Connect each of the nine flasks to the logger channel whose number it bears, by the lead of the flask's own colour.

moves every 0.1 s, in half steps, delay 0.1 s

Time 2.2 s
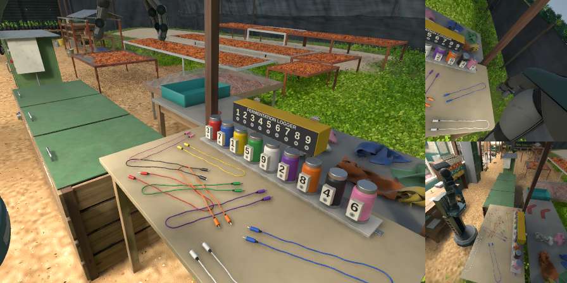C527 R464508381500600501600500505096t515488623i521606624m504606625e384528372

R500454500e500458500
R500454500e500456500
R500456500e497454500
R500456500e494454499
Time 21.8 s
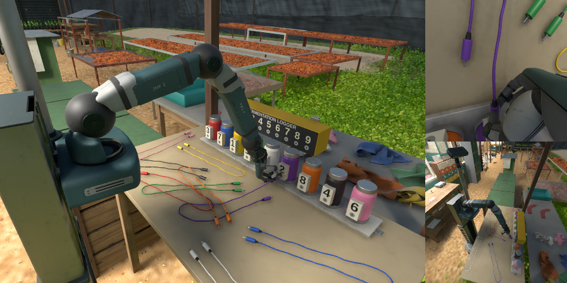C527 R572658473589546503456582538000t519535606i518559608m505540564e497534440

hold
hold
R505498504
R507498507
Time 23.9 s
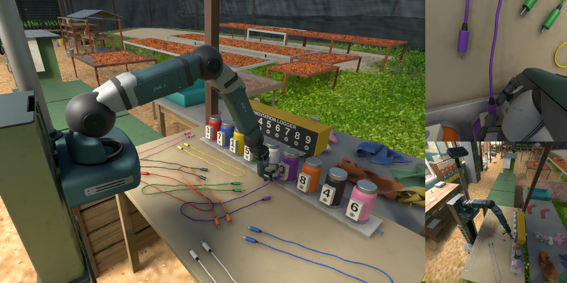C527 R573657475588547503455581538014t520526606i517569608m506541567e497534441

R467484492502506506500t498498500m500502505
R466484487505516511500t499499500i500499500m500502504
R470490482508524514500
R475494479507530517500
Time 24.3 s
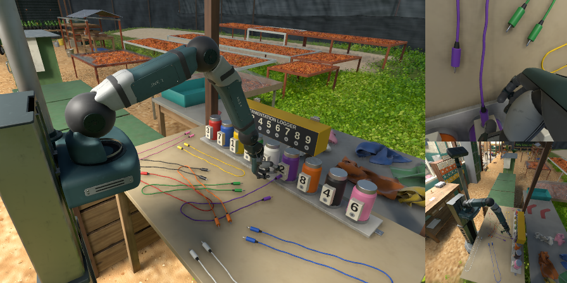C527 R565653473586552498454578543021t517522606i517572608m506543573e494527440

R481494477508534519500
R481496474507538520500
R482498471508544521500
R482498468508550521500
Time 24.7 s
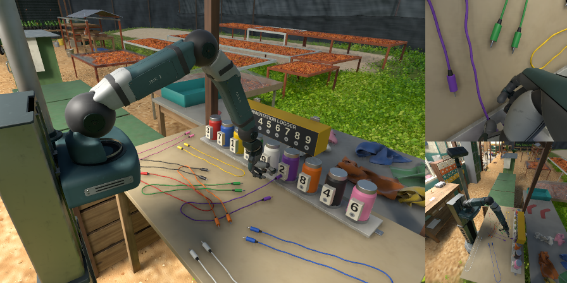C527 R560653467574564480458568559021t517522606i517572608m506543574e494524438

R481498467507554524500
R480498465506556525500
R479498463505560524500
R479498463505562521500
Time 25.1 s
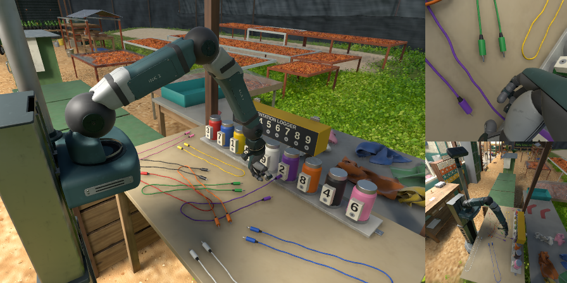C527 R555653459552575460472559575021t517522606i517572608m506543574e494523436

R479498463502562520500
R479498461501562522500
R479498461499562520500
R479500463498562518500
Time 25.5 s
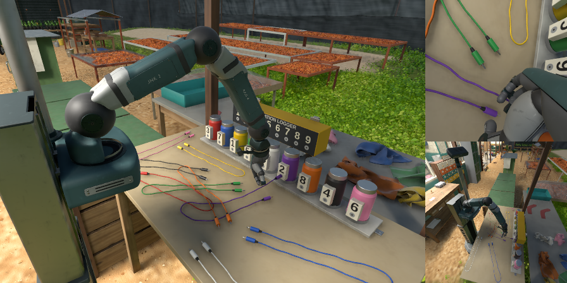C527 R548653449511582444505555583021t517522606i517572608m506543574e497522432

R479500463497562517500
R479498463496564518500
R479498463494564516500
R479500463493562515500
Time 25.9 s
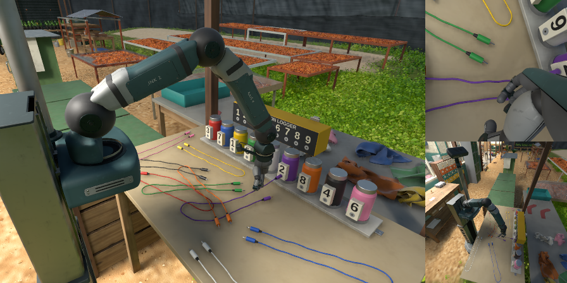C527 R542652441473580446536560572021t517522606i517572608m506543574e499523427

R477500465492562516500
R477500465492564516500
R479500463489562515500
R479498463488562514500
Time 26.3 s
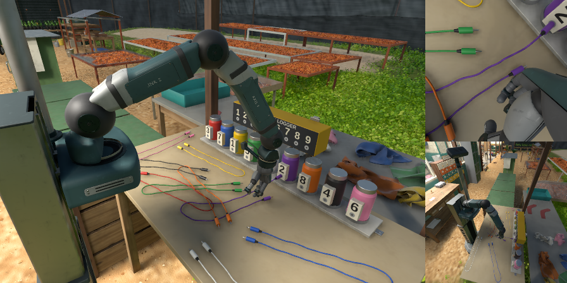C527 R536652434442572462557569544021t517522606i517572608m506543574e501524422

R477498465488562514500
R476498466485562513500
R476498466483562514500
R478498466483560514500
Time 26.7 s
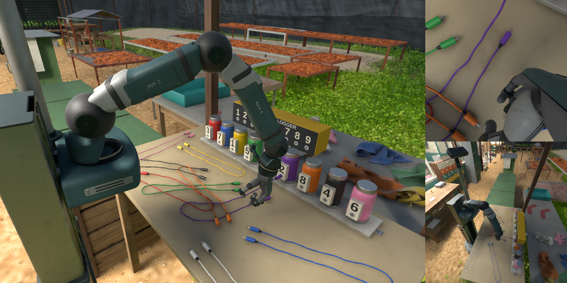C527 R530651427423562488562578508021t517522606i517572608m506543574e503524415

R477498467480560514500
R477498467480560514500
R477498467478560513500
R477498467476560515500
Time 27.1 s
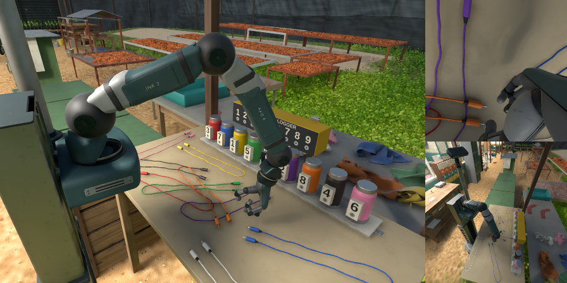C527 R525651420417554517548583469021t517522606i517572608m506543574e504525409

R475498469476558515500
R475498469474556516500
R477498467474556516500
R477498467472556515500
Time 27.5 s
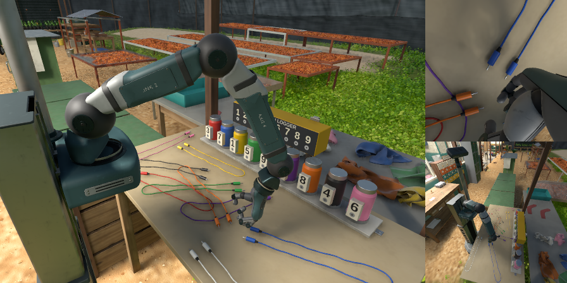C527 R520650414424551540522579442021t517522606i517572608m506543574e504525404

R475498469470556516500
R475498469468554518500
R476498470469552519500
R476498470467552519500
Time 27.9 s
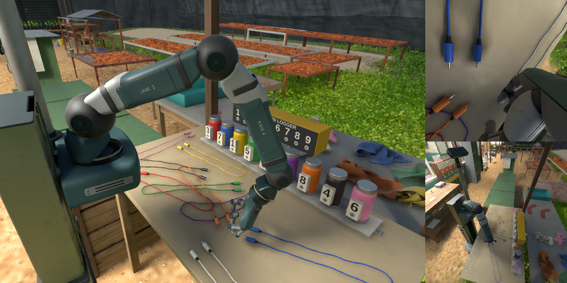C527 R515650406441554560479561424021t517522606i517572608m506543574e505525396

R477498467465552520500
R477498467465550523500
R475498469465548523500
R476500470462546522500
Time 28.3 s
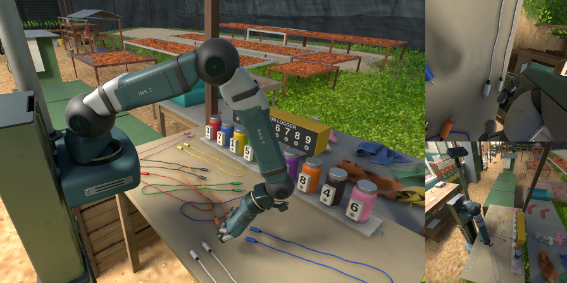C527 R511650399455561565445538426021t517522606i517572608m506543574e505526392

R478502472463542521500
R480506475468536520500
R483516483474528516500
R486526490481518511500
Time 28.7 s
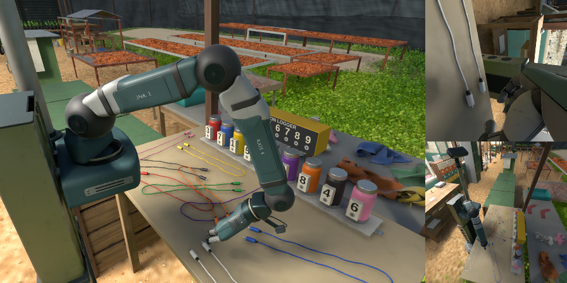C527 R506651392465573559418506444021t517522606i517572608m506543574e506530386

R490530500490508507500
R495530506
R499518506
hold
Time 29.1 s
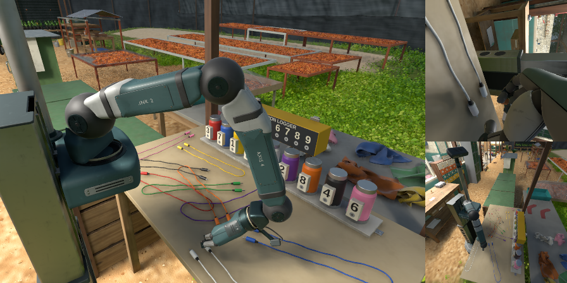C527 R504657392465575556415499448021t517522606i517572608m506543574e508536386

hold
R483522507500498500500t500505500i501495500
R469544515
R474546511i500495500
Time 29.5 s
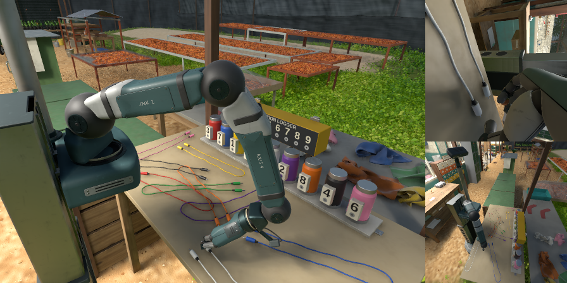C527 R502661393464575556415499447018t517524606i517569608m506543574e509539387

R489538505499500498500i500495500
R498530501t500501500i500495500
R500524500500500500500t501502500i501495500
R500514500t501503500i501495500
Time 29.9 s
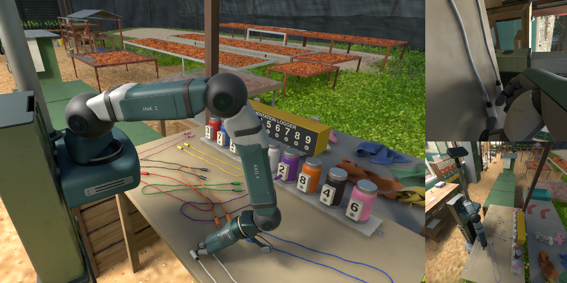C527 R499668394465576555415499447012t517527606i518564608m506543574e510543388

Rt500504500i500495500
Rt500504500i500495500
Rt500504500i501495500
Rt500503500i501495500
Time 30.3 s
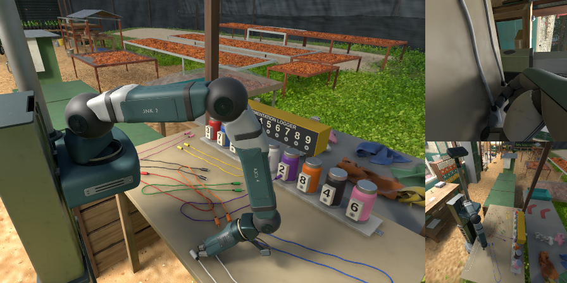C527 R499670394464576555415499447005t517531606i518558608m506543574e510545387

Rt501503498i501496497
Rt501511493i502488492m500500498
Rt502519488i504482486m500500497
Rt502516491i504484489m500500497
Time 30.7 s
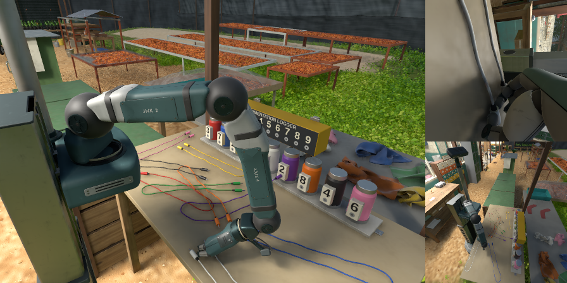C527 R499670394464576555415499447003t518533606i518558608m506543573e510545387

Ri504483489m500500497
Rt502518489i504481487m500500497
Rt502520487i505480485m500500497
Rm500500497
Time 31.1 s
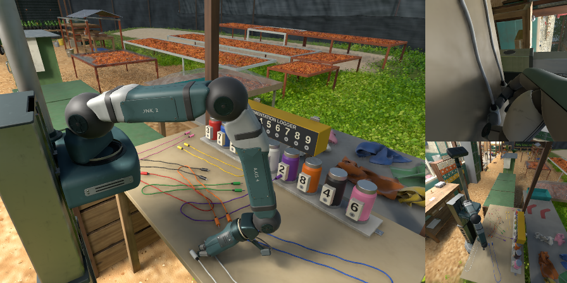C527 R499670394465576555415499447002t518533606i519558608m506543568e510545387

Rm500500497
Rm500500497
hold
Rm500501498
hold
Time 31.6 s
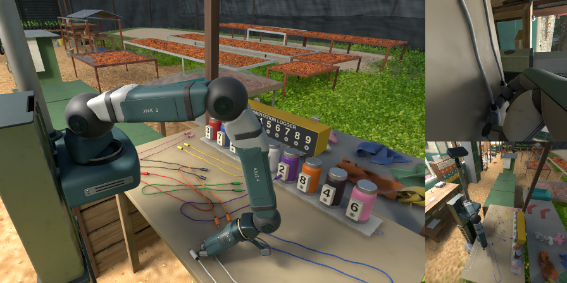C527 R499670394465576555415499447003t518534606i518558608m507544564e510545387

R500502500
hold
Rm499496500
hold
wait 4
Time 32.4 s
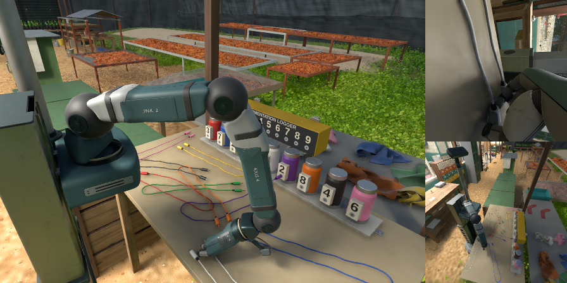C527 R499670394465576555415499447000t518534606i518558608m506540564e510545387

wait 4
R500486500
R501468502502498499500
R506450508509490496500
R513438518516480491500
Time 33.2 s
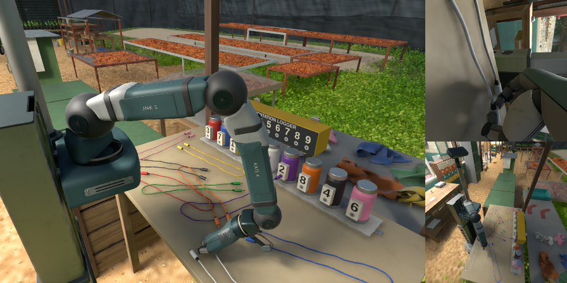C527 R500663395464575556417502444000t519534607i518558608m506540564e509538388

R521430529524470485500
R527424538532460482500
R530422542536454482500
R531422544536450482500
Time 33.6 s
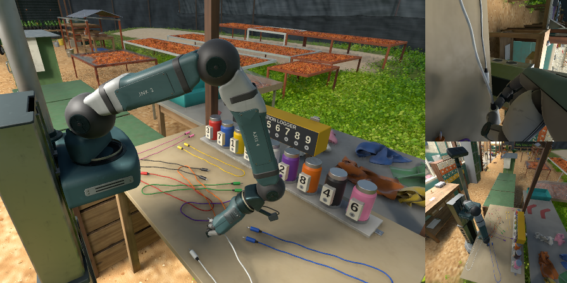C527 R505647403457567560438526426000t520534607i518558608m506540564e503522396

R531420547536448482500
R531420547536448485500
R528422546534446486500
R528424546534446486500
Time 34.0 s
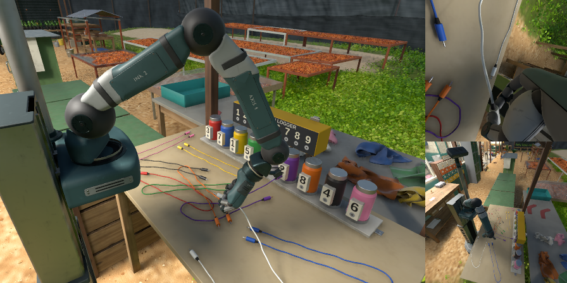C527 R511631412443559557470550419000t520534607i518558608m506540564e497512402

R524434544534446486500
R521446544531444485500
R518458543530444486500
R516468543529444489500
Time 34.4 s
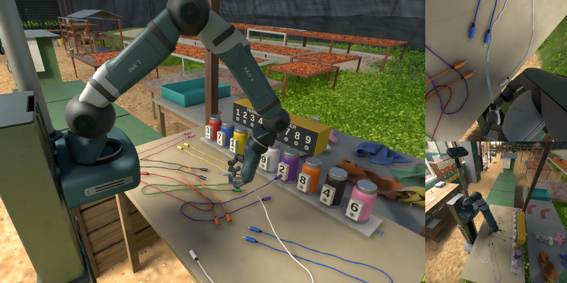C527 R515616424426553540515572432000t520534607i518558608m506540564e488501410

R512478541529442489500
R511484539528442488500
R508490539526442489500
R505494538524440488500
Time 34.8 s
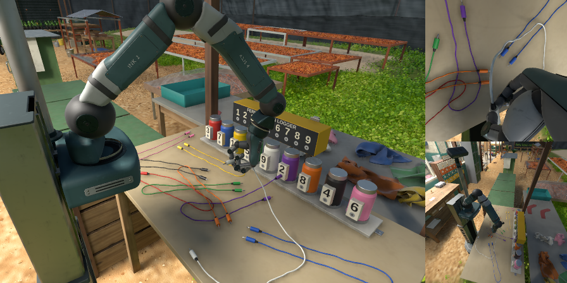C527 R517612433417554515546580462000t520534607i518558608m506540564e484498415

R504494537524440488500
R500494534522440489500
R499494533521440488500
R499494533519438489500
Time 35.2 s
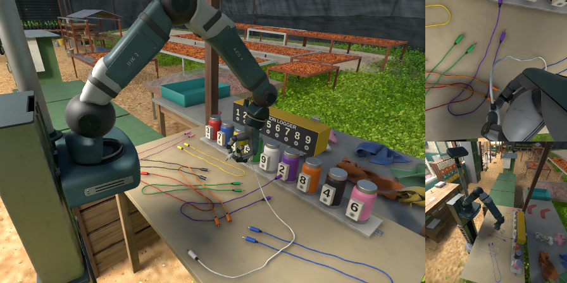C527 R517611440422561487561579501000t520534607i518558608m506540564e480496420

R499494533518438487500
R498496531516438488500
R495496528515438487500
R497496527515438487500
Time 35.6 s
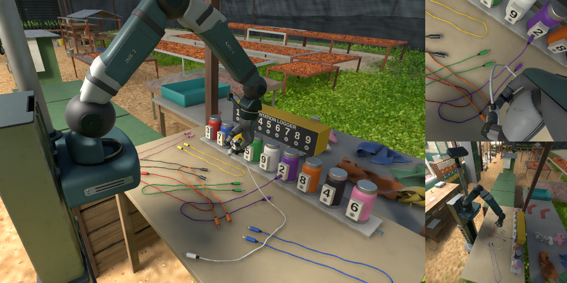C527 R517611447441571462558571541000t520534607i518558608m506540564e475493423

R496496525512438486500
R496496525512438486500
R495498523510438486500
R498500521508438484500
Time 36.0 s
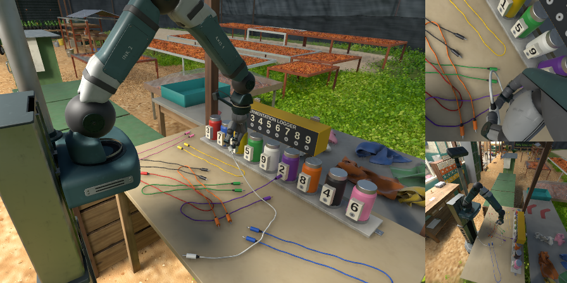C527 R517610452471580447538560570000t520534607i518558608m506540564e470490425

R501506522508438484500
R503510525507436483500
R507520527506436481500
R512530528505438479500
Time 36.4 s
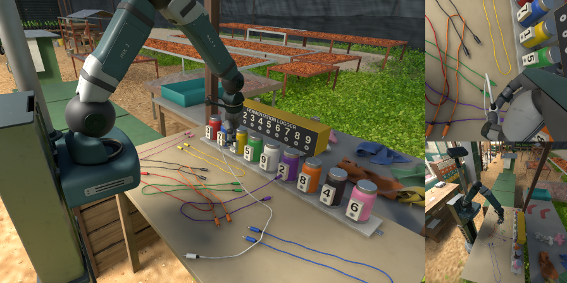C527 R520613457509584446507553584000t520534607i518558608m506540564e466489427

R522544531502440479500
R528554536501438477500
R536566543500438476500
R540572545499440474500
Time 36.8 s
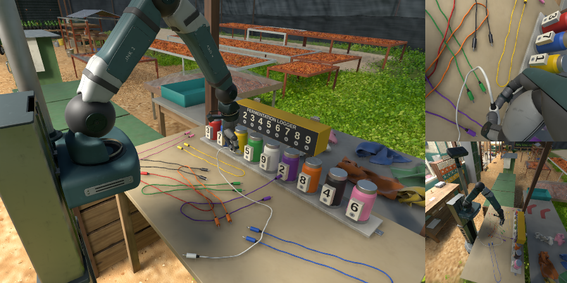C527 R527625465545580460477554581000t520534607i518558608m506540564e472495433

R542576546498440472500
R545578546496442471500
R548576547495446469500
R547574545495450472500
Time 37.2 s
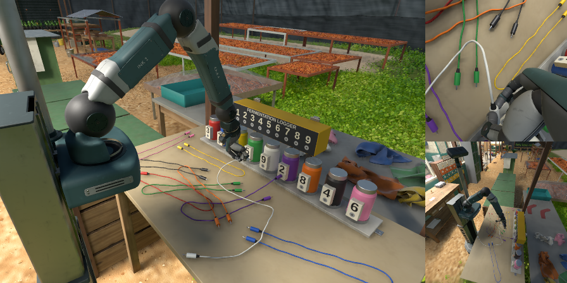C527 R539641476574566484457563564000t520534607i518558608m506540564e481509442

R544566542494460475500
R542558539496470481500
R537548535497484490500
R531538530499494496500
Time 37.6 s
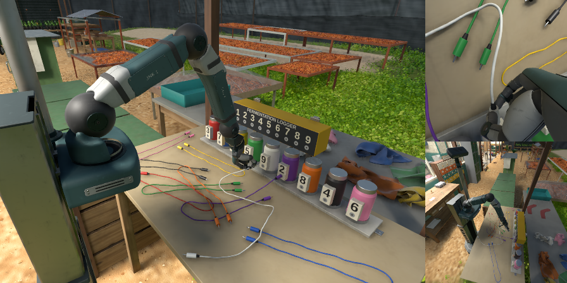C527 R549654485584555500453572551000t520534607i518558608m506540564e487524448

R523528523
R516518516
R507510507
hold
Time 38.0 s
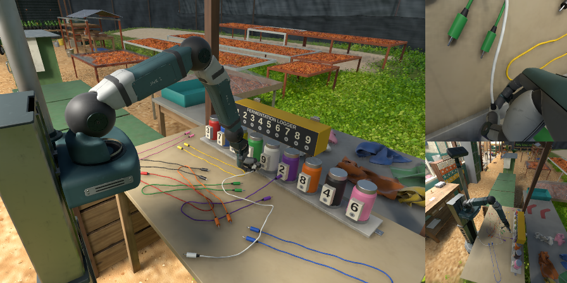C527 R553658489584554501453572551000t520534607i518558608m506540564e489530450

hold
R500498500500498500500
hold
R500500500
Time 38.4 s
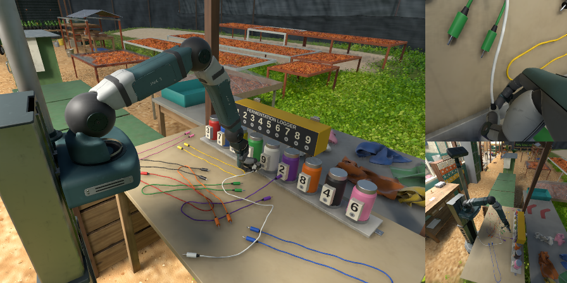C527 R553658489584554501453572551000t520534607i518558608m506540564e489530450

hold
R500500500495498503500
R500500500490494507500
R498498501488494511500
R498498501488494511500
